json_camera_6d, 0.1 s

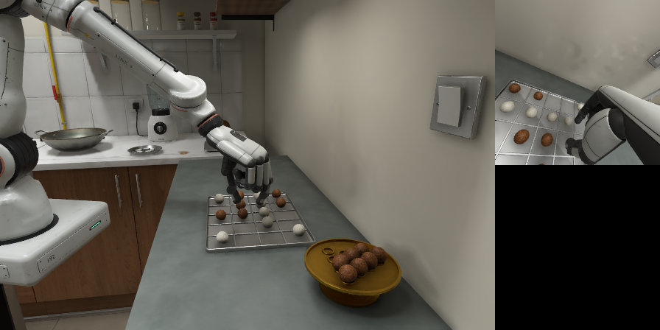R 2 83 804, 3 96 29, 97 4 -25, 22, tips 22 37 176, 21 97 178, 9 62 105, -14 57 94, -30 55 85. Base. Camera 397, -2 -96 -29
{"arm": {"position": [0.002, 0.083, 0.804], "rotation": [0.255, -0.290, 0.922, 0.966, 0.043, -0.254], "gripper": 0.022, "thumb": [0.022, 0.037, 0.176], "index": [0.021, 0.097, 0.178], "middle": [0.009, 0.062, 0.105], "ring": [-0.014, 0.057, 0.094], "little": [-0.030, 0.055, 0.085]}, "base": [0.000, 0.000, 0.000]}

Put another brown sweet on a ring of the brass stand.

{"arm": {"position": [-0.016, 0.085, 0.840], "rotation": [0.230, -0.290, 0.929, 0.973, 0.045, -0.227], "gripper": 0.021, "thumb": [0.022, 0.036, 0.176], "index": [0.021, 0.096, 0.178], "middle": [0.009, 0.062, 0.106], "ring": [-0.014, 0.058, 0.094], "little": [-0.030, 0.055, 0.085]}, "base": [0.000, 0.000, 0.000]}
